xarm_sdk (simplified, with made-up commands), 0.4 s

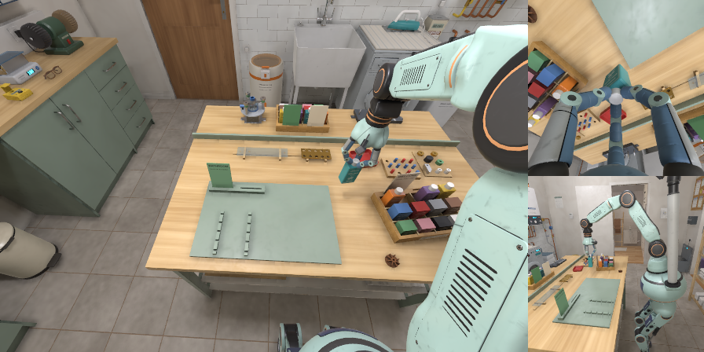R 501 -52 204, 0 0 -100, 89 47 0, 16, tips 0 -16 145, 14 8 145, -15 8 146. Base. Camera 47 214 683, 62 3 -78, 5 -100 0
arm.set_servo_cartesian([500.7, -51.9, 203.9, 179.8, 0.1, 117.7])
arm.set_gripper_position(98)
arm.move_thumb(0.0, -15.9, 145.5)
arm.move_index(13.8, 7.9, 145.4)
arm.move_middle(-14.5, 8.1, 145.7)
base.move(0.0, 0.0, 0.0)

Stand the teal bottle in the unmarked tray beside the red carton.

arm.set_servo_cartesian([490.5, -138.3, 253.5, 180.0, 0.1, 116.9])
arm.set_gripper_position(11)
arm.move_thumb(0.0, -7.1, 141.6)
arm.move_index(3.0, 1.9, 139.6)
arm.move_middle(-3.5, 1.1, 139.7)
base.move(-0.1, -0.2, 0.0)
